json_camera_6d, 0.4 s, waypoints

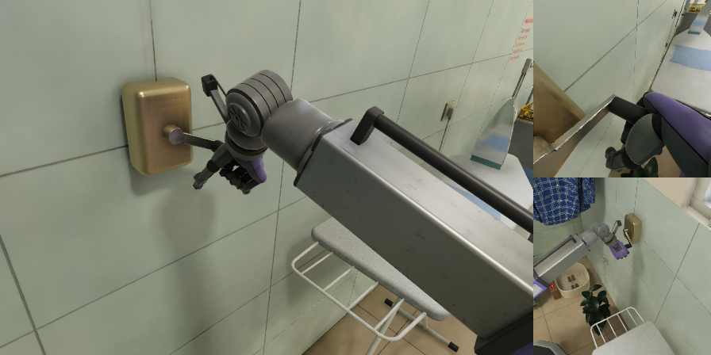R -95 8 626, -68 58 44, 52 -4 85, 0, tips 16 14 122, 26 21 73, 6 29 74, -8 26 66, -19 29 66. Camera 1458, 7 -87 -49
{"arm": {"position": [-0.095, 0.008, 0.626], "rotation": [-0.517, -0.811, 0.275, 0.521, -0.043, 0.852], "gripper": 0.000, "thumb": [0.016, 0.014, 0.122], "index": [0.026, 0.021, 0.073], "middle": [0.006, 0.029, 0.074], "ring": [-0.008, 0.026, 0.066], "little": [-0.019, 0.029, 0.066]}}

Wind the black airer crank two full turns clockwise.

{"arm": {"position": [-0.159, 0.070, 0.594], "rotation": [-0.513, -0.814, 0.272, 0.516, -0.039, 0.856], "gripper": 0.000, "thumb": [0.015, 0.015, 0.122], "index": [0.026, 0.020, 0.072], "middle": [0.006, 0.028, 0.074], "ring": [-0.009, 0.027, 0.068], "little": [-0.016, 0.029, 0.064]}}
